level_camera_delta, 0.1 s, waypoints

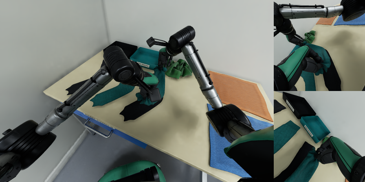R 146 325 461, 1 100 1, 2 -1 100, 0, tips 16 36 125, 21 50 126, 4 47 125, -12 47 122, -27 49 110. L 56 323 251, 1 100 3, -77 3 -64, 0, tips 15 -37 124, 21 -50 126, 5 -48 126, -12 -47 122, -28 -49 110. Base. Head -15 40. Camera 1248, 3 76 65, 100 -4 0

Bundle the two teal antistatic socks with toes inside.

R500501500498500501500t505542476i497474487m501489493r500500500l500501500 L500500501500500500501t506458476i497525487m500513492r500500500l500500500 B529534501
